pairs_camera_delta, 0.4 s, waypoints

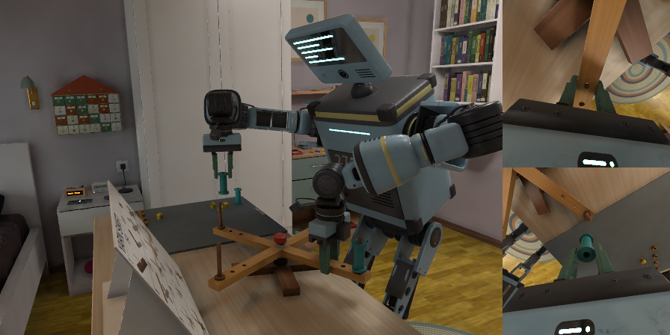R -85 20 1124, 2 97 24, -99 4 -10, 30. L 185 231 885, 4 97 23, 66 -20 73, 32. Base. Camera 482, -3 -98 -22

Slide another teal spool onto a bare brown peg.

R: position x=-1 y=+5 z=-6 rotation rx=-0.2 ry=+0.0 rz=+0.2 grip=-10 | L: position x=-5 y=+0 z=-5 rotation rx=+0.2 ry=+1.9 rz=+1.0 grip=-9
